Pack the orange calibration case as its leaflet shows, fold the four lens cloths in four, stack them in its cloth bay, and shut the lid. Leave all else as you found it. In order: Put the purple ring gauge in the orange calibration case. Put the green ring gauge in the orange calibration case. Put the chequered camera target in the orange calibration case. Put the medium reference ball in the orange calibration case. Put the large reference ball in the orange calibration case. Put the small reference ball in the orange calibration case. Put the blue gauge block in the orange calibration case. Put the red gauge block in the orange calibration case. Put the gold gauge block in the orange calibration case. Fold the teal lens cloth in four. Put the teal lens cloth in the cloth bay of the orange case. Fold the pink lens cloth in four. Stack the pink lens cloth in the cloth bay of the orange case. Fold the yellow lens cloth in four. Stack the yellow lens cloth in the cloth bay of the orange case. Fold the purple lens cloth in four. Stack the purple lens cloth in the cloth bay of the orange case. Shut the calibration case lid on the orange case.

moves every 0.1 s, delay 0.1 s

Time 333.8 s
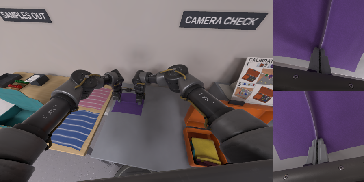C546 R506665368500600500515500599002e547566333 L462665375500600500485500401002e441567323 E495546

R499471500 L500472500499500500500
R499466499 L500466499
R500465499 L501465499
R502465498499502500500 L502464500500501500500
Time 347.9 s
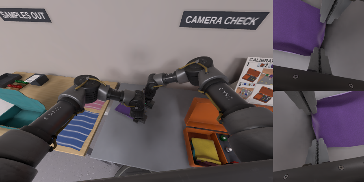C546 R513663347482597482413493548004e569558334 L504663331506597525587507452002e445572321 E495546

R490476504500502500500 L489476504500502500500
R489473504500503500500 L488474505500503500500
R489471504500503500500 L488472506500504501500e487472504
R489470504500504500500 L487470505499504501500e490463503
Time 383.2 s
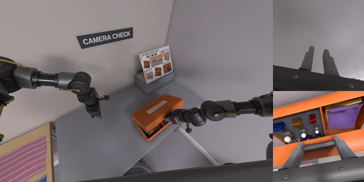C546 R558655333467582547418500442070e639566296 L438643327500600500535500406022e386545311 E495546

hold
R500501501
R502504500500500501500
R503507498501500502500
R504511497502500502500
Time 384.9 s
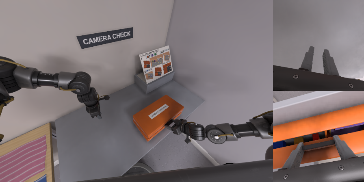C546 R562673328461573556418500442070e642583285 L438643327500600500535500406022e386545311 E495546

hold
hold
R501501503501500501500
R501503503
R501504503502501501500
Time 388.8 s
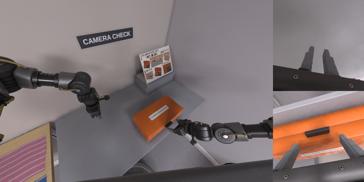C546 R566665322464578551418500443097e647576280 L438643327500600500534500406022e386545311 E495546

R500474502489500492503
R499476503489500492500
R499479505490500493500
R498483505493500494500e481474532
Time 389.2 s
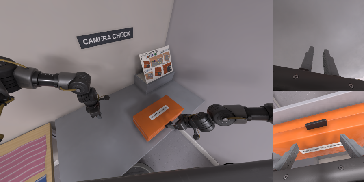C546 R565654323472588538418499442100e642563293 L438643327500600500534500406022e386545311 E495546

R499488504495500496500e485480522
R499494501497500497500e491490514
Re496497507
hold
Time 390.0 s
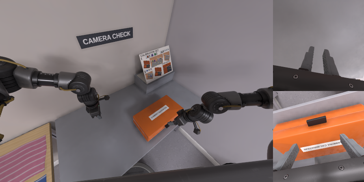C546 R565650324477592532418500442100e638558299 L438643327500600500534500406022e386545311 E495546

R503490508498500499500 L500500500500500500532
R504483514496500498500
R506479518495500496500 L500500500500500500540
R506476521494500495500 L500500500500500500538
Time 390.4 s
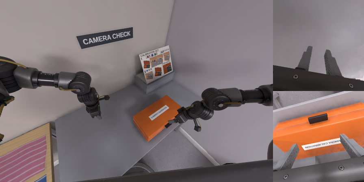C546 R566646327478593530418499442100e637555300 L438643327500600500534500406037e386545311 E495546

R506477521494500496500 L499500500500500500540
R506478519494501496500
R506480517495501496500 L500499499500500500519
R505484513496500497500
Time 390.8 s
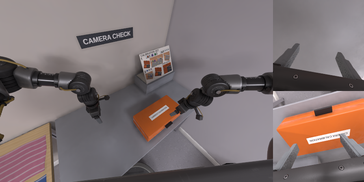C546 R568637335483596523418499443100e634546303 L438643327500600500534500406092e386545310 E495546

R503489509
R501494505499500499500 L500500500
hold
R500500500
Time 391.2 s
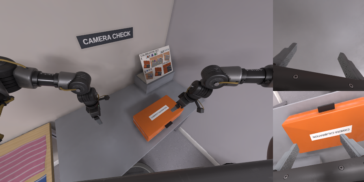C546 R570633339486597519418499443100e632542305 L438643326500600500534500406100e386545311 E495546

hold
hold
hold
hold
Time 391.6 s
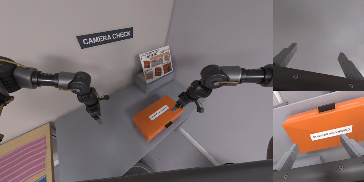C546 R570633339486597519418500443100e632542305 L438643326500600500534500406100e386545311 E495546

hold
hold
hold
hold
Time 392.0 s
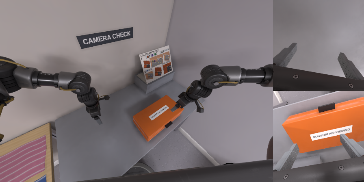C546 R570633339486597519418500443100e632542305 L438643326500600500534500406100e386545311 E495546

L500500500
done
